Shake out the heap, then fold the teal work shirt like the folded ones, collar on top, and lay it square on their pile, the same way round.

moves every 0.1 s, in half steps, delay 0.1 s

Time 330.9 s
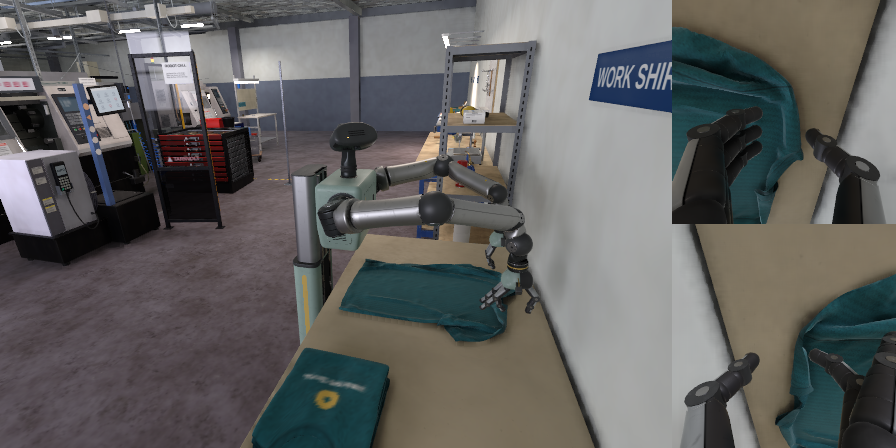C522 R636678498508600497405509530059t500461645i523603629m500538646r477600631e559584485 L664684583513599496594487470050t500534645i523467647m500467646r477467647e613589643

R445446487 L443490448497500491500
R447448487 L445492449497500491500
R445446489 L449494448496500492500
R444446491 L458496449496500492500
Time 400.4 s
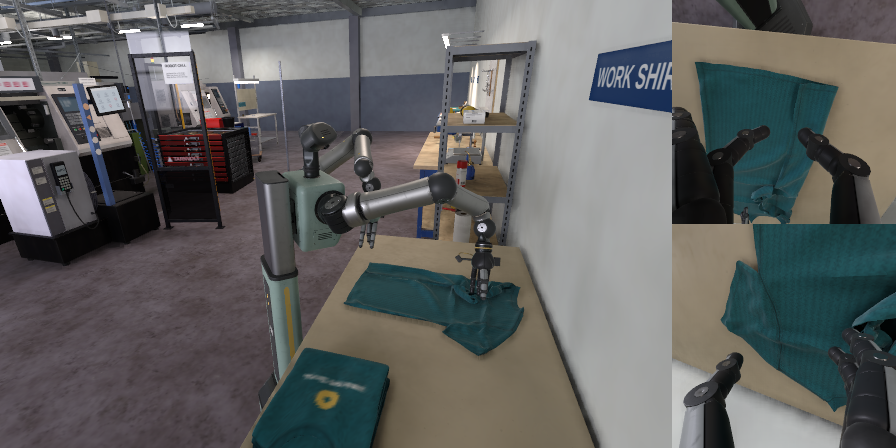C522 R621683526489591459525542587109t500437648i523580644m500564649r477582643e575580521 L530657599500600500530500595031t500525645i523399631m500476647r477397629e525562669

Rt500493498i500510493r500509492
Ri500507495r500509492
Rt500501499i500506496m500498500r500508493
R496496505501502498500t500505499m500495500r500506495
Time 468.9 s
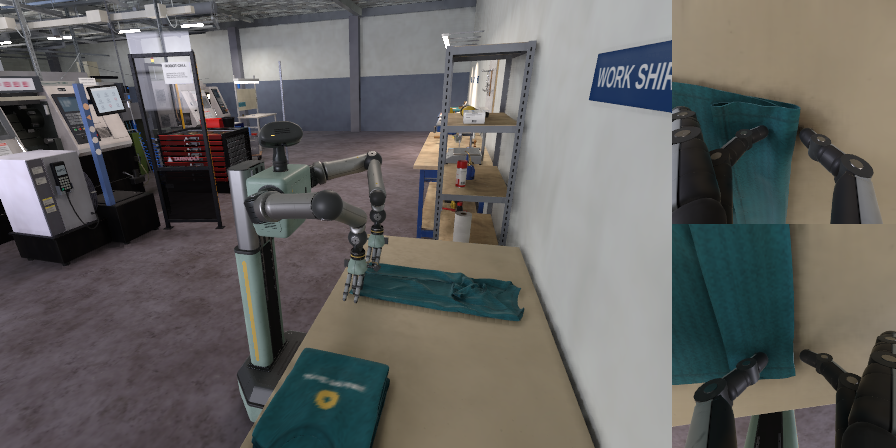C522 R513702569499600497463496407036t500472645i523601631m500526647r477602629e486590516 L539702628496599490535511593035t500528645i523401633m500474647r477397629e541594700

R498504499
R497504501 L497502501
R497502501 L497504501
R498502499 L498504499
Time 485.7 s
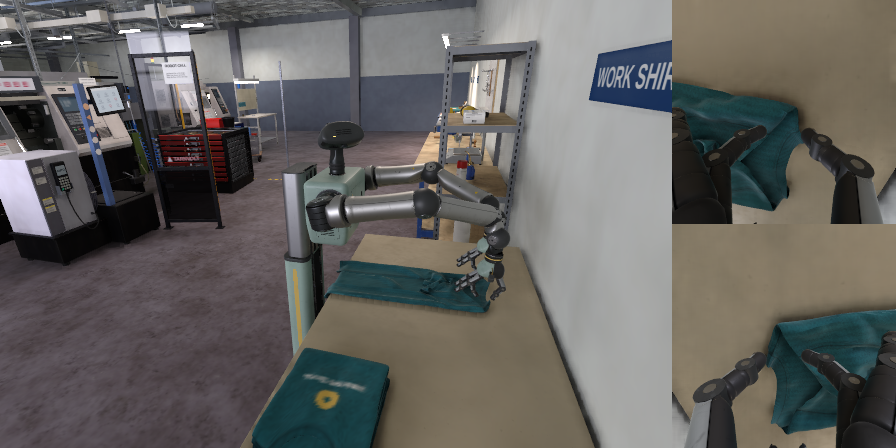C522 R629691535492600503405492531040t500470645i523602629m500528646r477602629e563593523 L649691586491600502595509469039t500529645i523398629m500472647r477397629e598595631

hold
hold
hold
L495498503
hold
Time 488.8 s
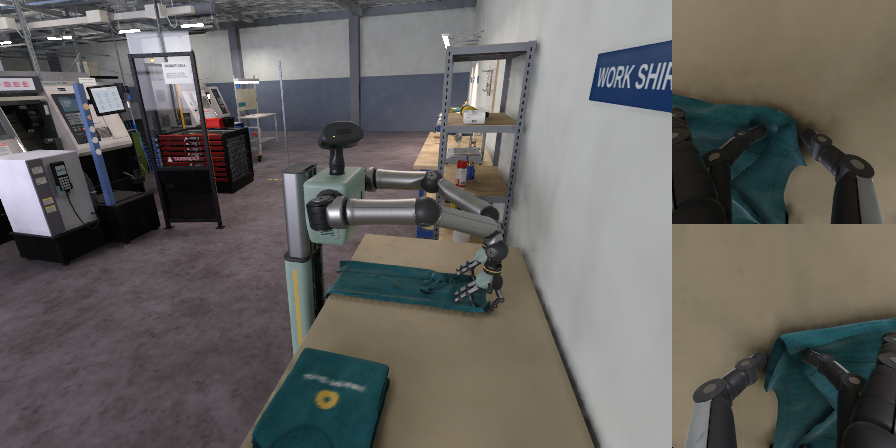C522 R629703535492600503405491531040t500470645i523602629m500528646r477602629e565601524 L649703586492600503595508469039t500529645i523398629m500472647r477397629e598604629

R497504501 L495504503t500501500
R497506501
R496506501
R496506501 L495506503t500502500
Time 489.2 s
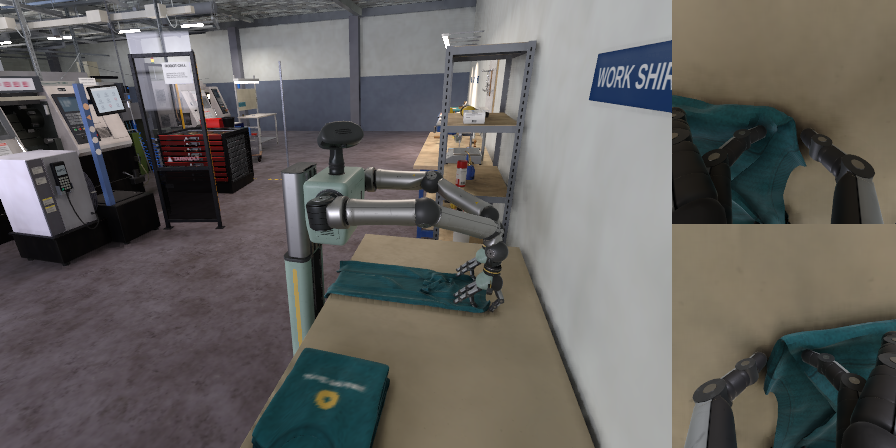C522 R629704535492600503405492531039t500471645i523602629m500528646r477602629e565602524 L649703586493600503595508469039t500529645i523398629m500472647r477397629e599604629

R494506500 L495504503t500499500m500502500
R491504501t500505499i500499501m500493498r500499501 L492504504t500496499i500502501m500508498r500502502
R489504503t500513497i500495504m500481495r500495504 L490504505t500487497i500505504m500519494r500505504
R489504503t500524492i500494505m500467486r500494505 L488504505t500477492i500506505m500533486r500506505
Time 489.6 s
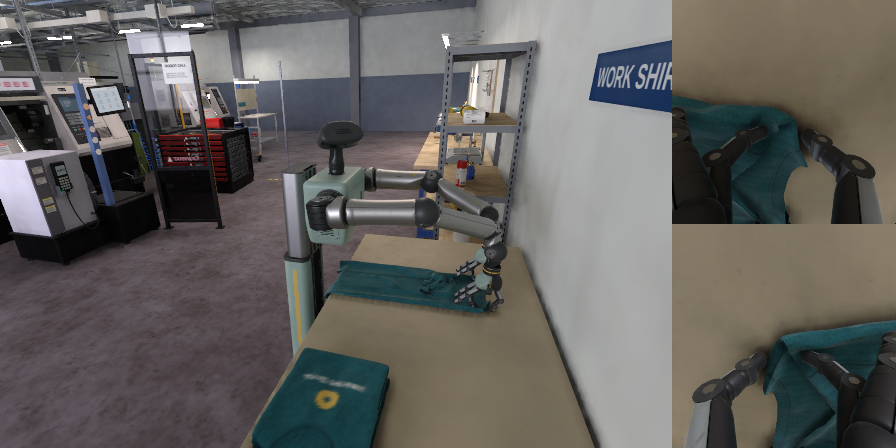C522 R629704536493600502405492531036t500471644i523602630m500525645r477602630e565602524 L649703586493600503595508469034t500528644i523399630m500476646r477398630e599604629

R489502503t500524491i500494505m500467485r500494505 L488502505t500476491i500506505m500532485r500506505
R491500503t500526489i500494505m500469483r500494505 L491498503t500475489i500506505m500530483r500506505
R491498501t500518493i500494505m500480491r500494505 L491498503t500483493i500507505m500518492r500506505
R489500503t500515495i500493505m500485494r500493505 L490502505t500487496i500507504m500513496r500507505
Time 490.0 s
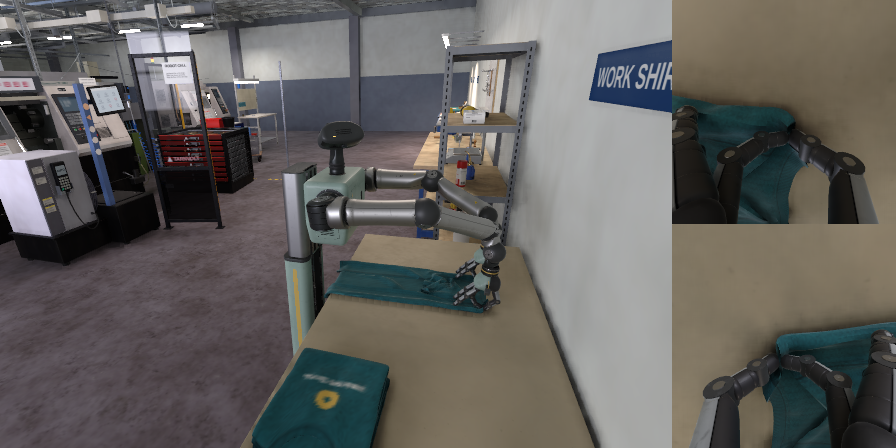C522 R628705536492600503405492531000t500487641i523595636m500504638r477595636e564601522 L647704586492600503595508469000t500513640i523406636m500497638r477405636e599604631

R489502503t500516494i500494504m500483493r500493504 L490502505t500485495i500507504m500516494
R491504501t500515494m500484493r500496502 L492502504i500507504m500514494
R491504501t500519491i500496502m500479489r500495503 L491504503t500481492i500507504m500519490r500503502
R491504503t500519491i500496502m500480489r500493504 L491506503t500482492i500507504m500518490r500503502
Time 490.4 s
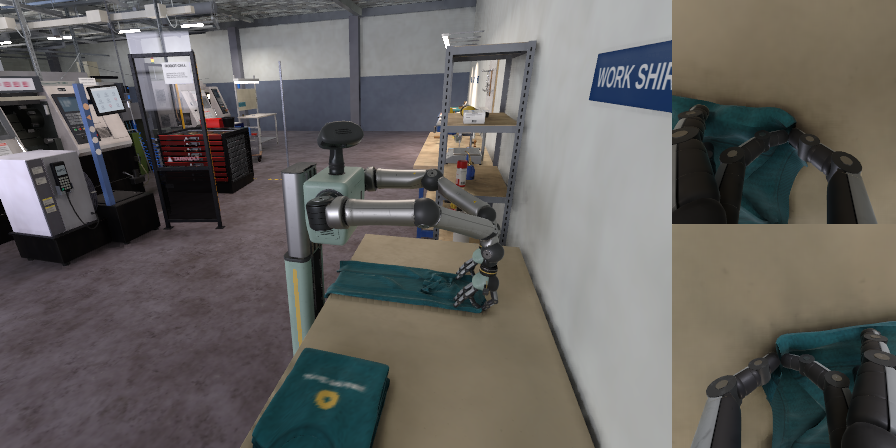C522 R626705536492600503405492531000t500487642i523588640m500504641r477588640e564601521 L646704587493600503595508469000t500513642i523414641m500497640r477411640e600603633

R491504503t500525487i500496502m500473482 L491504503t500476487i500507503m500526483r500503502
Rt500526486i500495502m500471481r500496502 L491504503t500475487m500527482
Ri500495502m500471480r500498501 Lt500475486i500503502m500529481
Rt500526485i500495502r500498501 Li500501501
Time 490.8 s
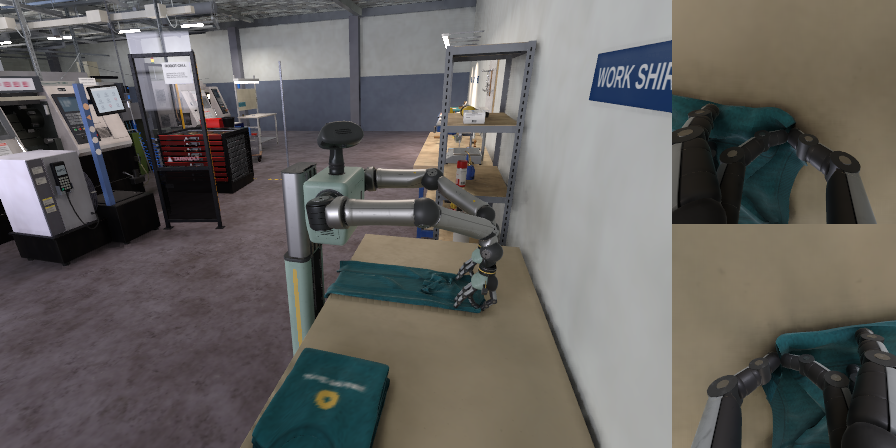C522 R626705537492600502405492531000t500487643i523582643m500504641r477581644e564600520 L645704587493600503595508469000t500512642i523421644m500497640r477414642e600603634

Ri500496502m500470480 Lt500474485m500529480
hold
hold
Rr500499500
hold
Rr500499500
Rr500499500
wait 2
R493492502 L495494503
R491480501501500503500 L492482504501500503500
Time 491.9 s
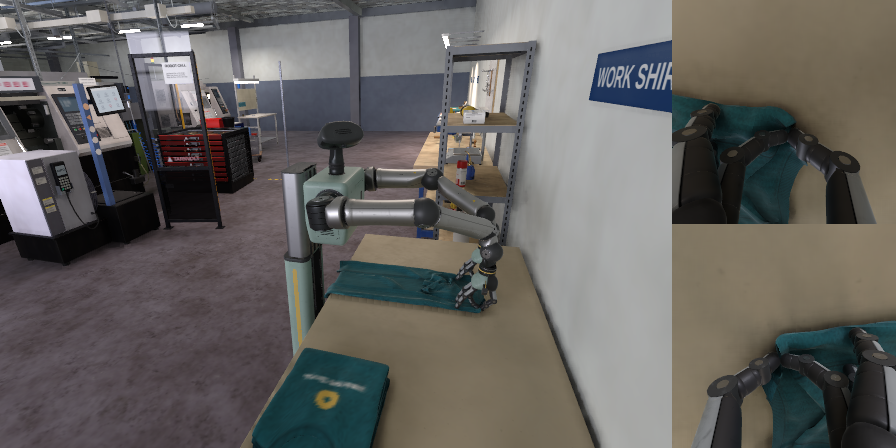C522 R626705537492600503405492531000t500487643i523579645m500503641r477578645e564600520 L645704587493600503595508469000t500512643i523422645m500497641r477414642e600603634

R489462503t500527485 L490464505m500530480
R484450503 L484454505499498502500
R480448504 L481452509
R479450506 L477452512m500530479
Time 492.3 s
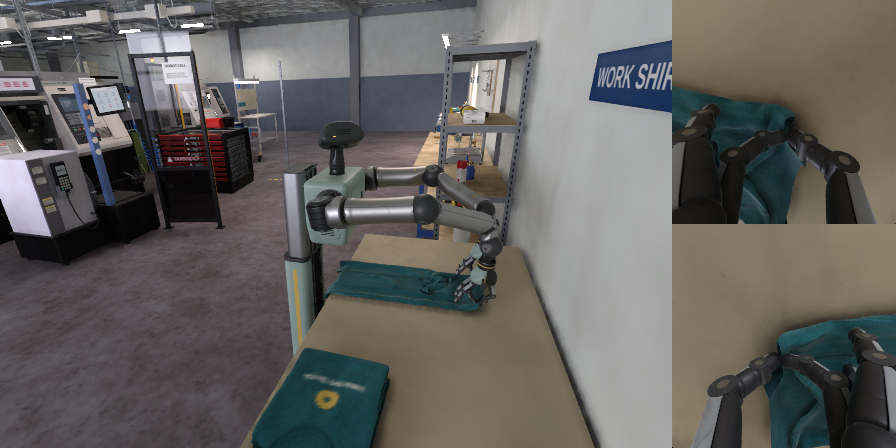C522 R624698537491600503405491531000t500487643i523578645m500503641r477578645e562595517 L643697587491600503595509469000t500512643i523422645m500497641r477414642e601598636

R477452507 L474454510t500473485
R472454508 L473454512t500472484m500530479
R468460509 L469458513
R463462509 L464460514
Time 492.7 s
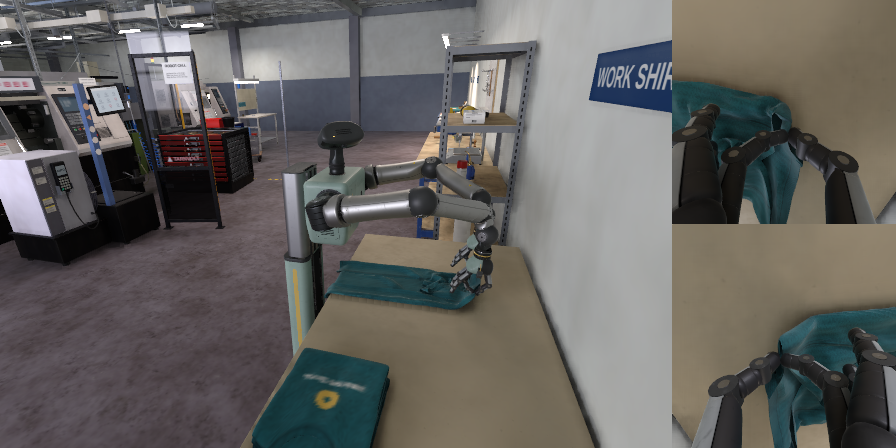C522 R619687538492600503405491531000t500487643i523578645m500504641r477578645e558588513 L638687589491600503595509469000t500512644i523422645m500498641r477414642e601591643

R460466513 L457466516501500498500t500472483m500531479e497470529
R458472514499500497500 L455472515e492462531
R453476515 L453476516499500497500e494470532
R451478514499500497500 L453478516499500497500m500531478
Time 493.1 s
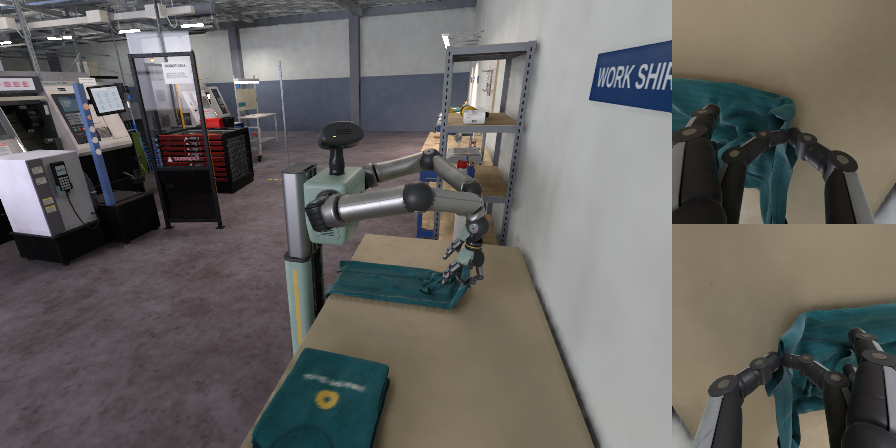C522 R611680541493600502405492531000t500487643i523578645m500504641r477578645e553583506 L630680592492600503595508469000t500512644i523422645m500498641r477414642e600583652

R453482516499500497500 L450482518499500497500
R453488516499500497500 L450486518499500497500
R460492514499500497500 L460492514
R472494510 L472496510501500498500
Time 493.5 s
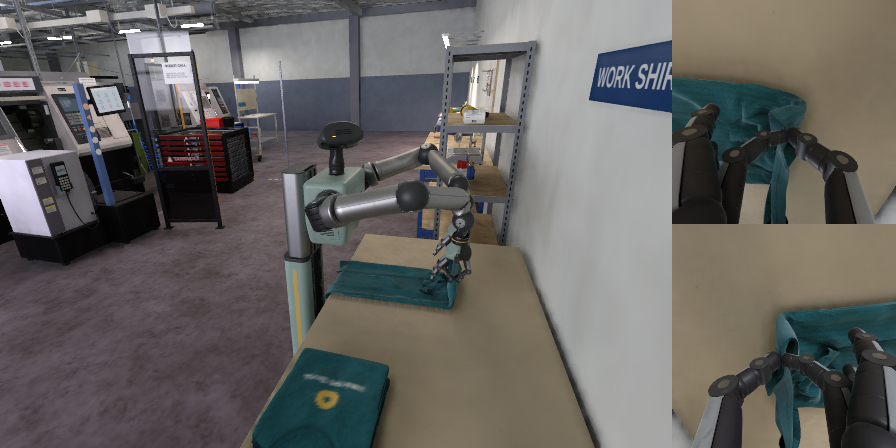C522 R600676544495600501405495531000t500487643i523578645m500504641r477578645e548580499 L619676596495600501595505469000t500512644i523422645m500499641r477414642e599579662

R484498503 L484498503
hold
hold
L499498502
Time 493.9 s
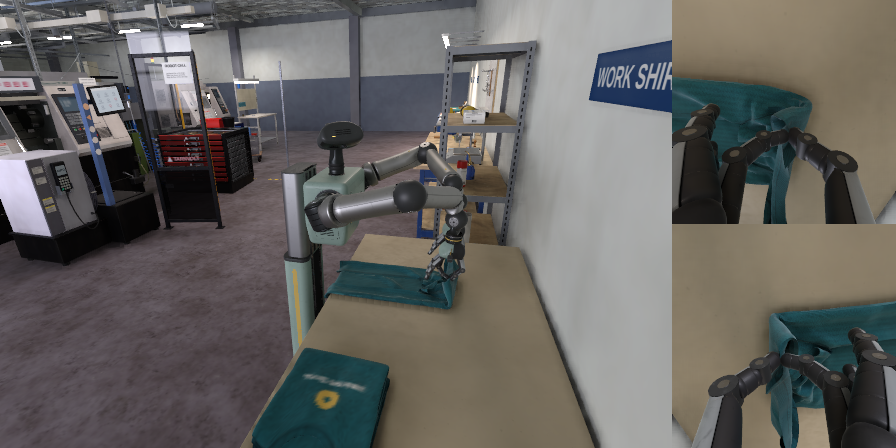C522 R597676545496600501405496531000t500487643i523578645m500504641r477578645e547580498 L616676597496600502595504470000t500512644i523422645m500499641r477414642e599579663

hold
R497498501
R499498502
L498498499
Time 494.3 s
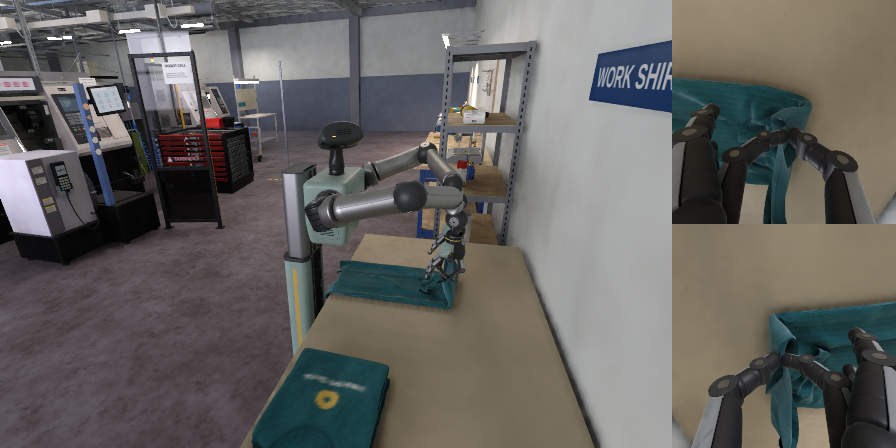C522 R597676545496600501405495531000t500487643i523578645m500504641r477578645e547580499 L616676597496600502595504470000t500512644i523422645m500499641r477414642e599579663

hold
L498498499
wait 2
R488498505499500497500e496494499 L486496504499500497500
R474496509499500496500e490494491 L474494509
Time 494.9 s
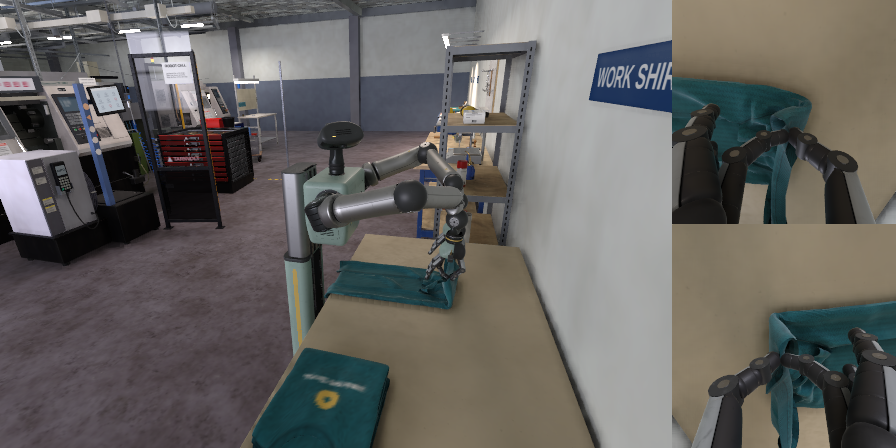C522 R597676545495600501405495531000t500487643i523578645m500504641r477578645e547580499 L616676597496600502595504469000t500512644i523422645m500499641r477414642e599579662

R460492514500500494500e486494485 L460492514497500495500
R450490518498500493500 L448490517498500493500
R446490518496500492500 L446490518498500493500
R448490519498500493500e482480492 L446492518498500493500
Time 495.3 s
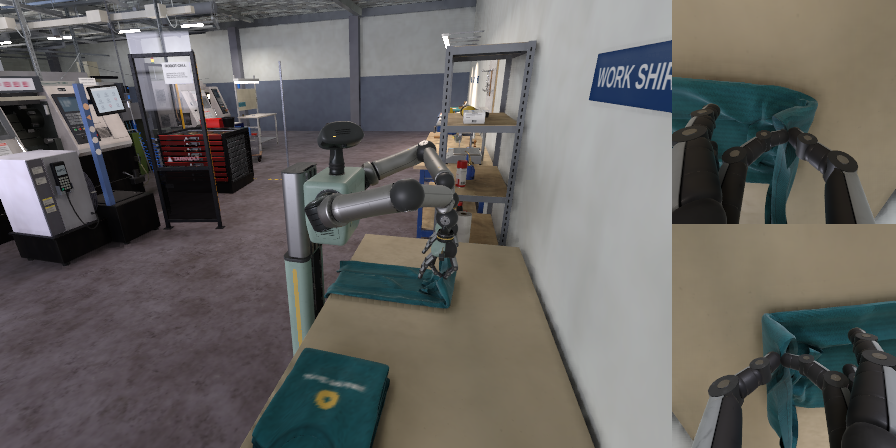C522 R590675548500600500405500531000t500487643i523578645m500504641r477578645e544577495 L608675599500600500595500469000t500512644i523422645m500499641r477414642e599578668

R448492517498500493500e482470498 L448492519498500493500
R446492517498500493500e484474499 L447492521498500493500
R446492517498500493500 L446490518498500493500
R446492518498500493500 L444490518498500493500t500471482e493486510
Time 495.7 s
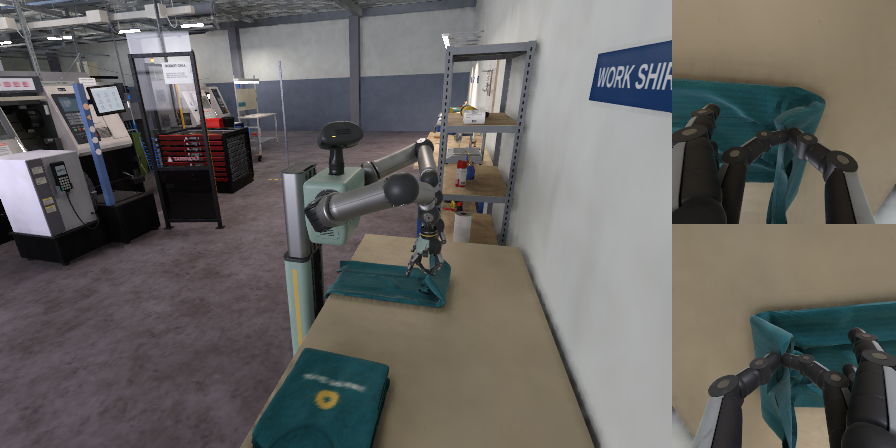C522 R577673552507600498405507531000t500487643i523578645m500504641r477578645e539571494 L595673604507600498595493469000t500512644i523422645m500499641r477414642e597575673

R448490519498500493500 L446490518498500493500e492484506
R450492518498500493500 L448492517497500495500e494488505
R460494514497500495500 L458494514497500495500
R469494511499500497500 L470496509
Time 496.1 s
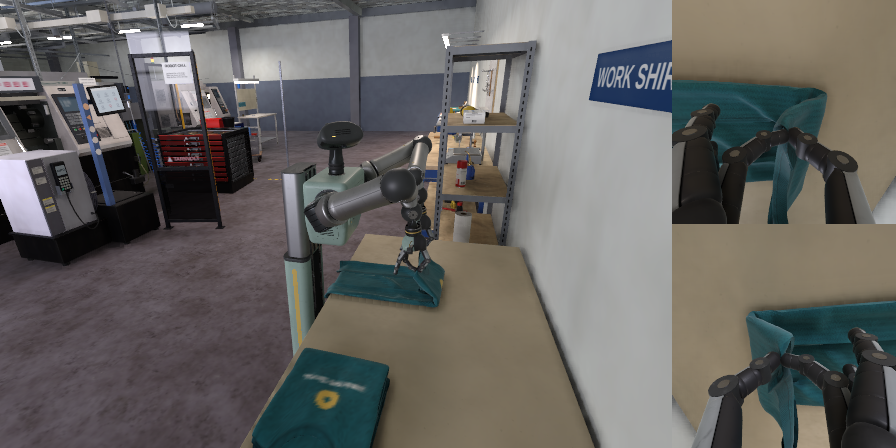C522 R567671555512599497406512531000t500487643i523578645m500504641r477578645e538569494 L585671607511599496595488470000t500512644i523422645m500499641r477414642e596573674

R484496505 L484498505501502498500
hold
L498498499500500500500
R497498501498500499500
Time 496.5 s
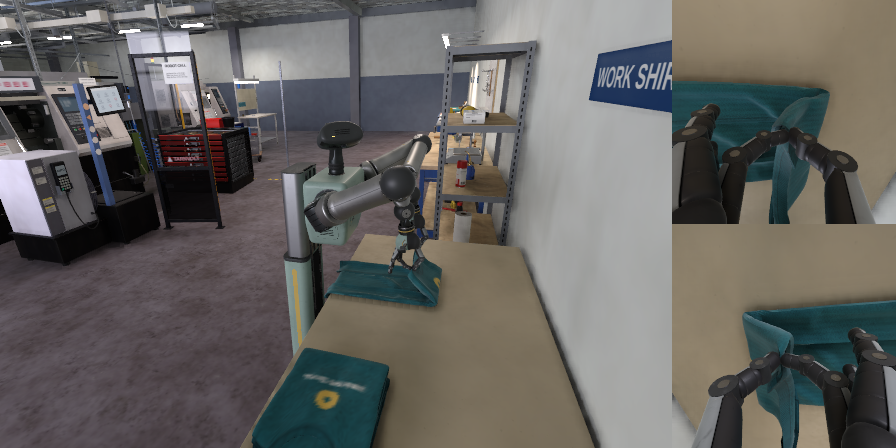C522 R564671556513599496406513531000t500487643i523578645m500504641r477578645e537568495 L582671608513599496594486469000t500512644i523422645m500499641r477414642e595572674

R497498501
hold
hold
hold
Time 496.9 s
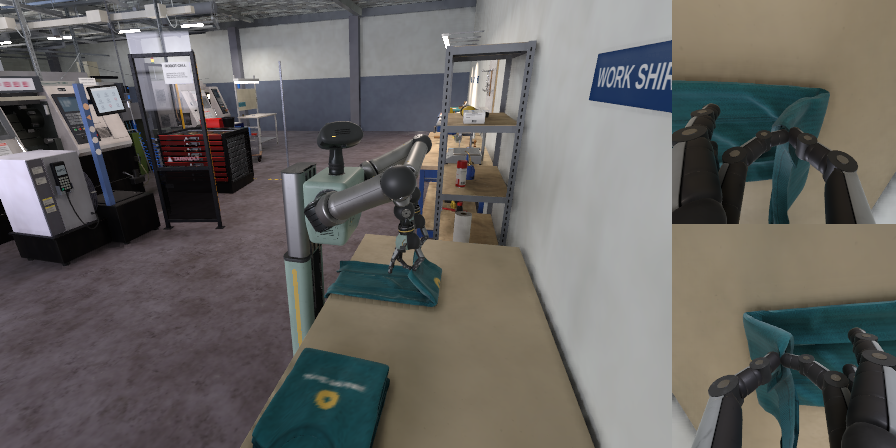C522 R564671556513599496406514531000t500487643i523578645m500504641r477578645e538568495 L582670608513599496594486469000t500512644i523422645m500499641r477414642e595572674

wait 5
R500500500 L500498500
R503500499 L502498501 B498500500
R503498499 L504500499 B497500500
R503498499 L504498499 B496500500
R507498498 L505498497 B495500500
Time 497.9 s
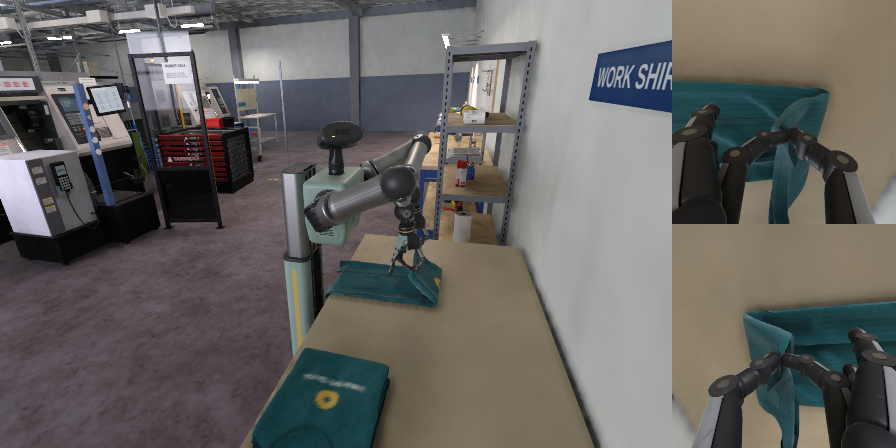C522 R564671556513599496406514530000t500487643i523578645m500504641r477578645e537568495 L582671608513599496594486469000t500512644i523422645m500499641r477414642e594572675

R509498497 L509498497 B494500500
R512498495 L512500495 B493500500
R514498496 L512500495 B492500501
R514498494 L514498494 B491500501
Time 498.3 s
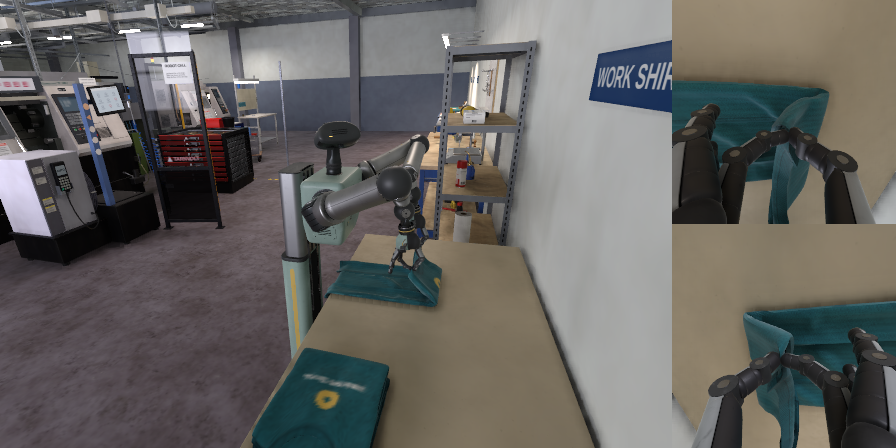C522 R564671556513599496406514531000t500487643i523578645m500504641r477578645e535569496 L582671608513599496594486469000t500512644i523422645m500499641r477414642e592572675

R514498494 L516498495 B491500500
R516500495m500469479 L516498495 B490500500
R521500494 L519498493 B489500500
R521498492501500498500 L521498492 B488500500
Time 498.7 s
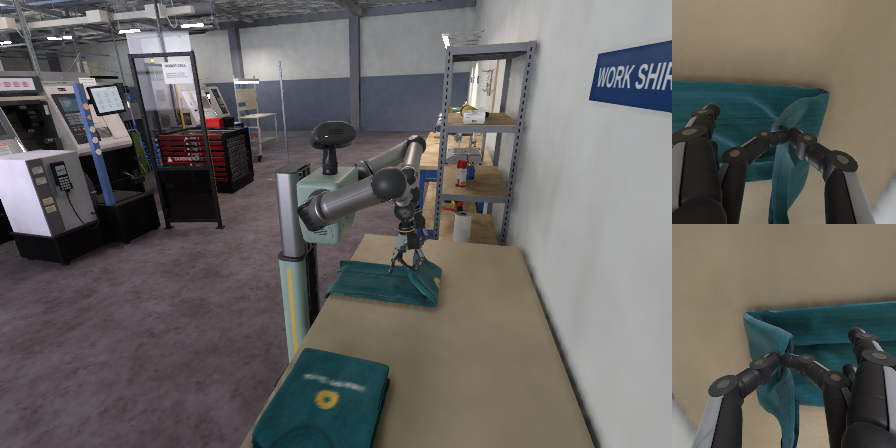C522 R564671556513599496406514530000t500487643i523578645m500504641r477578645e531570497 L582671608513599496594486469000t500512644i523422645m500499641r477414642e589573677

R521496492t500527484 L523498493 B487500501
R521498492 L523498493 B487500501
R525498493 L523498493 B486500500
R526498491 L526498491 B486500500
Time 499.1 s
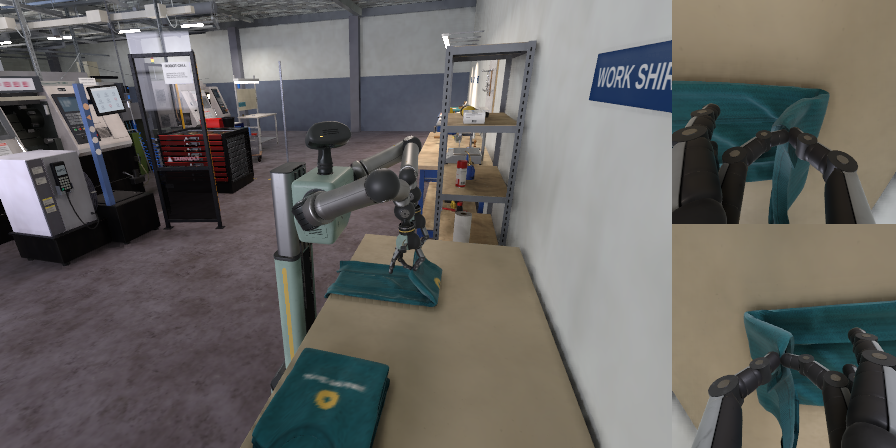C522 R564671556514599496406514530000t500487643i523578645m500504641r477578645e526571498 L582670608513599496594486470000t500512644i523422645m500499641r477414642e584574678

R526498490e503498505 L526500490e500500494 B485500501
R528498490 L528500490 B485500501
R528498492 L528498490 B484500500
R528498492 L528496490 B484500500
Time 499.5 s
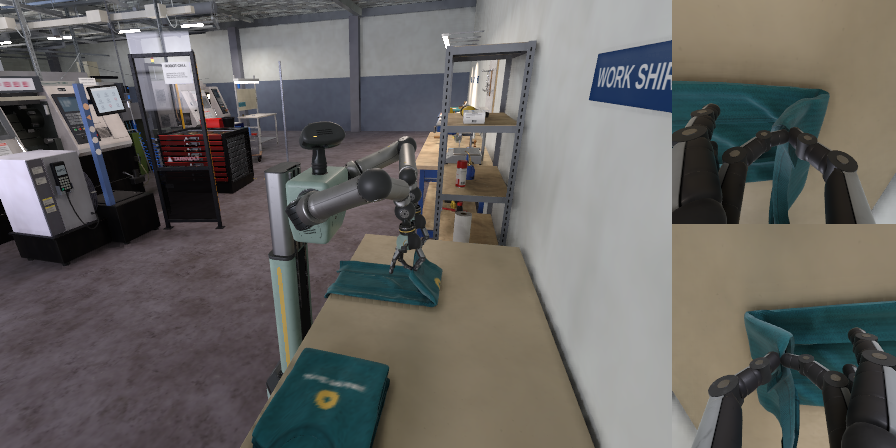C522 R565671557514599496406514530000t500487643i523578645m500504641r477578645e519571501 L582671608513599496594486470000t500512644i523422645m500499641r477414642e576574679

R528498490 L528498490 B483500501
R531498489 L530498491 B483500501
R531498489 L530500491 B483500500
R530498491 L530498491 B484500500
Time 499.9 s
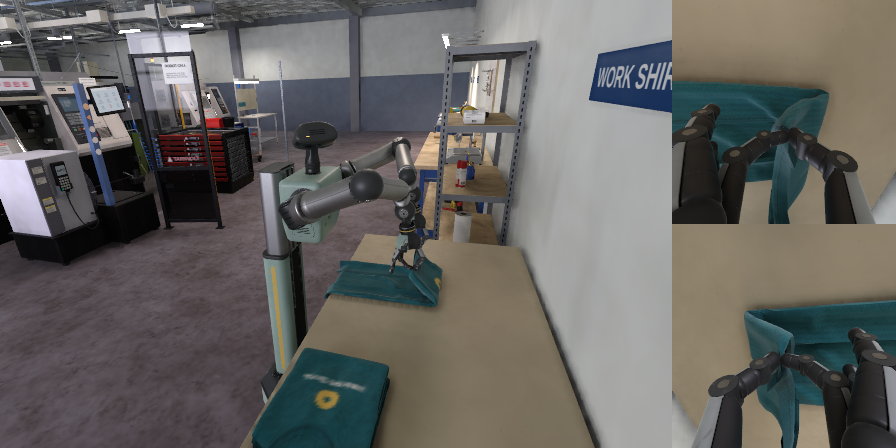C522 R565671557514599496406514530000t500487643i523578645m500504641r477578645e515572504 L582671608513599496594486470000t500512644i523422645m500499641r477414642e571575680

R530500491 L531498489 B483500501
R531500489 L533498489 B483500501
R530496491 L530498491 B483500500
R528496492 L528498490 B483500500
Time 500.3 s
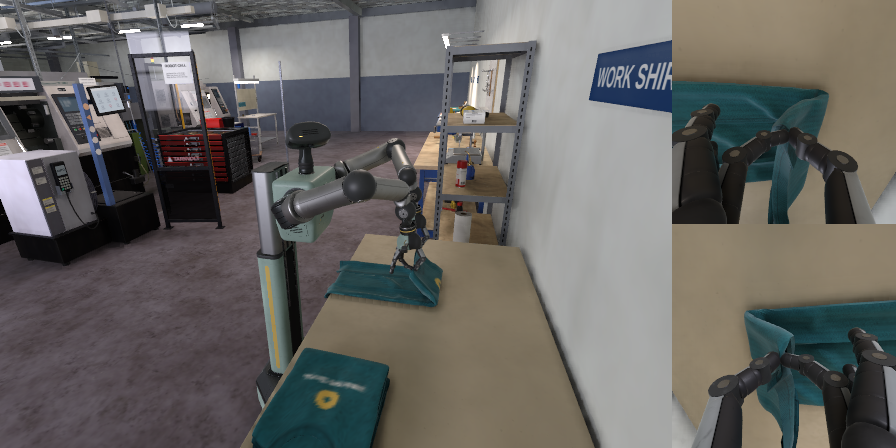C522 R565671557514599496406514530000t500487643i523578645m500504641r477578645e510573507 L583671608513599496594486470000t500512644i523422645m500499641r477414642e565576680

R528498490 L528498490 B483500501
R528498490 L528498490e501498484 B484500501
R528498490 L528498492 B485500500
R528500490 L528498490 B485500500
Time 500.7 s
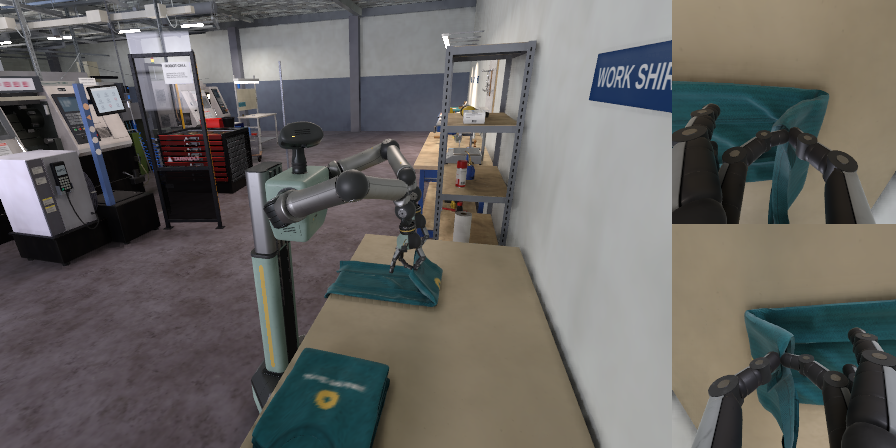C522 R565671557514599496406514530000t500487643i523578645m500504641r477578645e504574512 L583670609513599496594486470000t500512644i523422645m500499641r477414642e556576679

R528500492e512500516 L526500490 B485500501
R526498491 L526498491 B485500501
R523494493 L523496495 B486500500
R521498492 L523498493 B487500500
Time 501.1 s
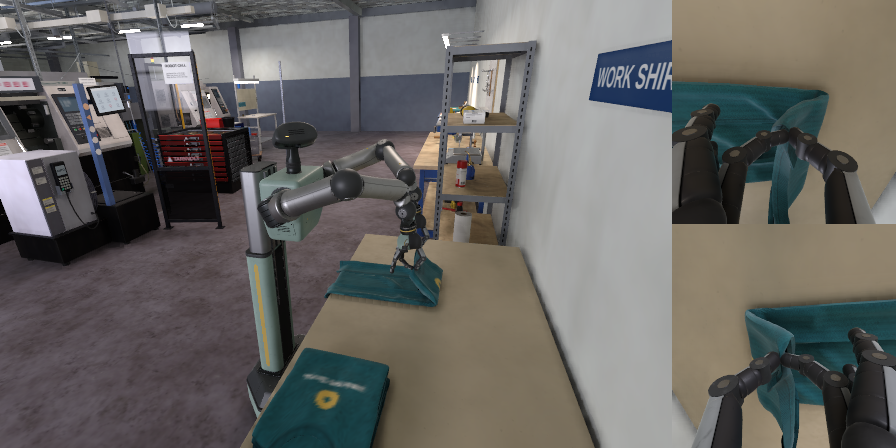C522 R565671557514599496406514530000t500487643i523578645m500504641r477578645e501574516 L583671609513599496595486470000t500512644i523422645m500499641r477414642e552577679

R521500492 L523500493 B488500500
R521498492 L521500492 B488500500
R521496494 L519498493 B489500500
R516498497 L516496497 B490500501
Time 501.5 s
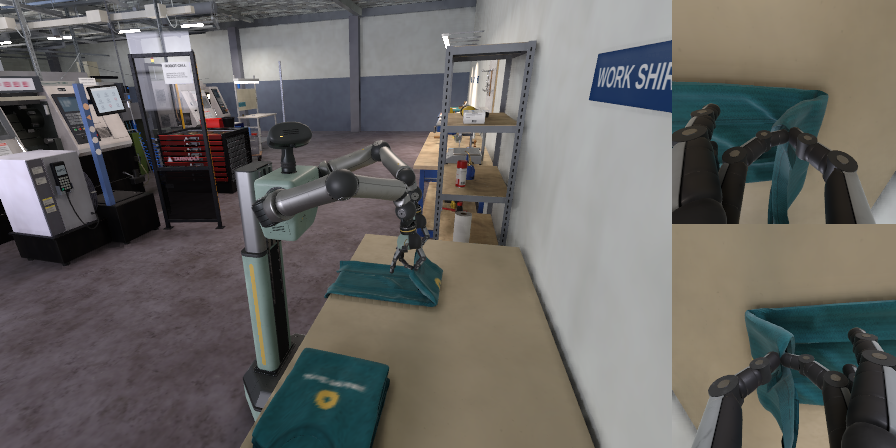C522 R566671557514599496406514530000t500487643i523578645m500504641r477578645e497575521 L583671609513599496594486470000t500512644i523422645m500499641r477414642e546578677

R514498496 L514498496 B491500501
R514498494 L514500496 B491500500
R512498495 L512498495 B492500500
R509498497 L510498495 B493500500
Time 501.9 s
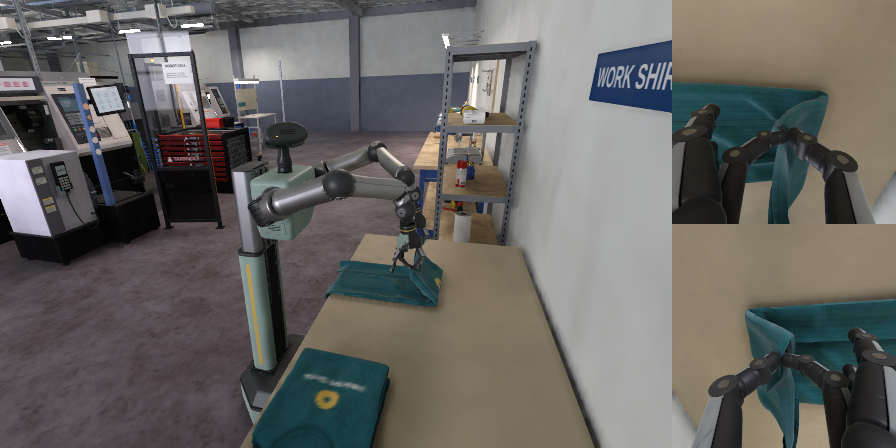C522 R566671557514599496406514529000t500487643i523578645m500504641r477578645e495575523 L583671609513599496595486470000t500512644i523422645m500499641r477414642e543578676

R509498499 L508498496 B495500500
R507500498 L507498498 B496500500
R505500497 L506498500 B496500500
R503498499
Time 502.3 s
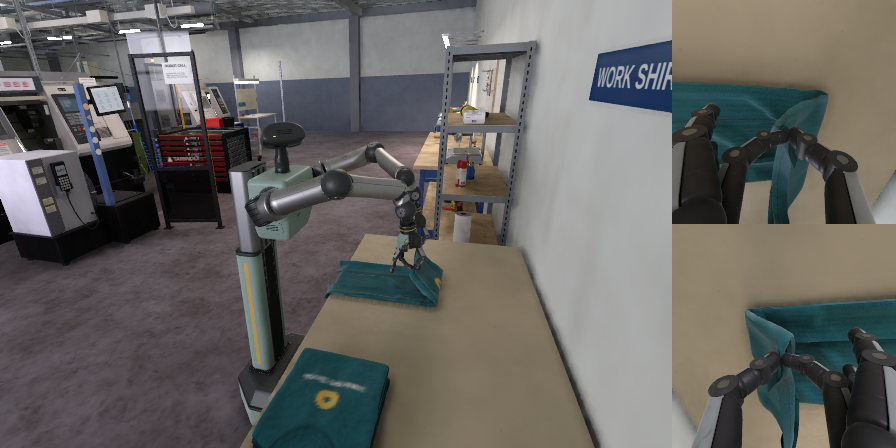C522 R566671557514599496406514529000t500487643i523578645m500504641r477578645e494576525 L583670609513599496595486470000t500512644i523422645m500499641r477414642e541578675

R500496500 L500498500 B499500500
L500498500
hold
hold
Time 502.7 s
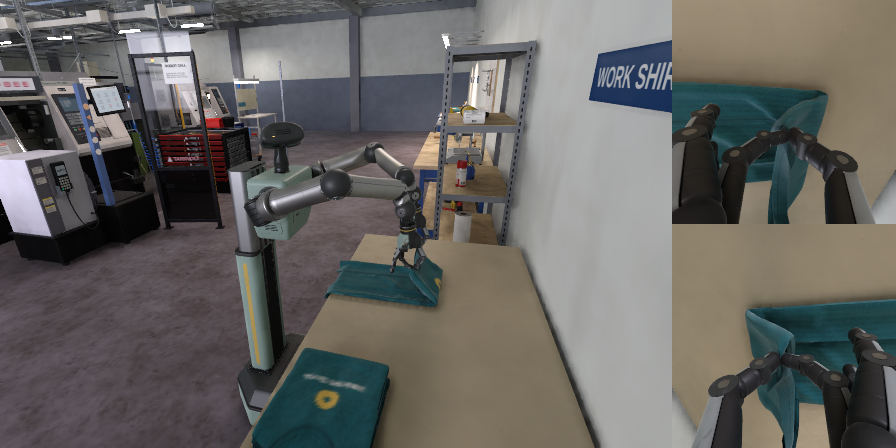C522 R566671557514599496406514529000t500487643i523578645m500504641r477578645e493576525 L583671609513599496595486471000t500512644i523422645m500499641r477414642e540579675

hold
hold
hold
B497500500
B489500500
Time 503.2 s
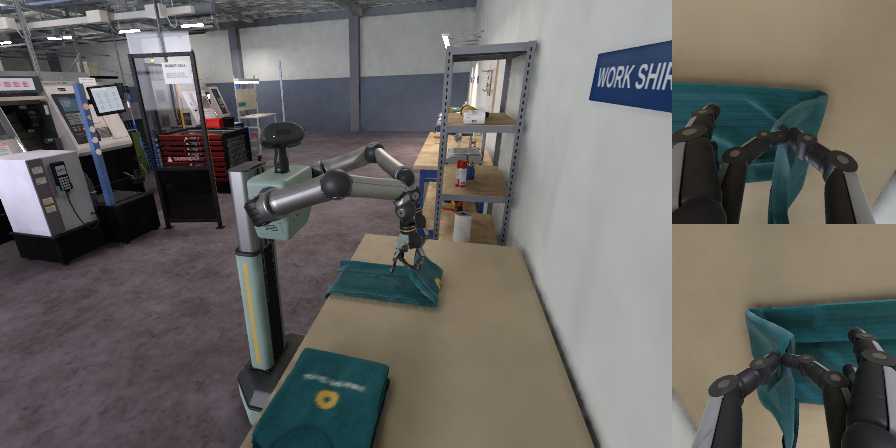C522 R566671557514599496406514529000t500487643i523578645m500504641r477578645e493576526 L583671609513599496595486470000t500512644i523422645m500499641r477414642e540579675

B476500500
Rm500469478 B463500500
B451500501
B443500501
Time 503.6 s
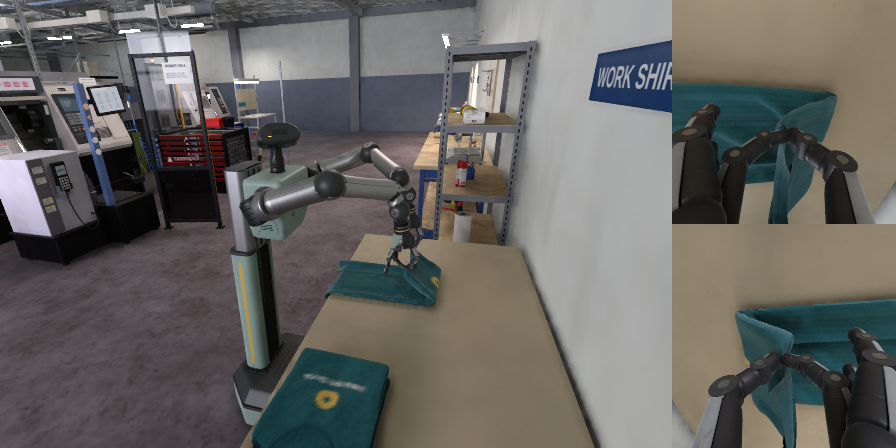C522 R557671560513599496405514529000t500487643i523578645m500504641r477578645e484575528 L575671612513599496595487470000t500512644i523422645m500499641r477414642e531578678

B440500501
B439500500
B442500500
B447500501
